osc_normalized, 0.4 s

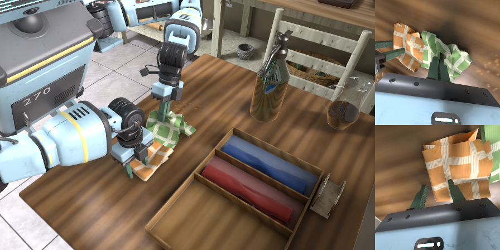R 480 -6 777, 1 -1 -100, 4 100 -1, 51. L 431 171 818, 3 -37 -93, -9 93 -37, 3. Base. Camera 897 -307 1446, -43 56 -71, 80 60 0

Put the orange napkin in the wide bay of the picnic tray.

[0.000, 0.000, -0.038, 0.000, 0.000, 0.000, 0.07, 0.000, 0.000, 0.000, 0.000, 0.000, 0.000, 0.99, 0.000, 0.000, 0.000]
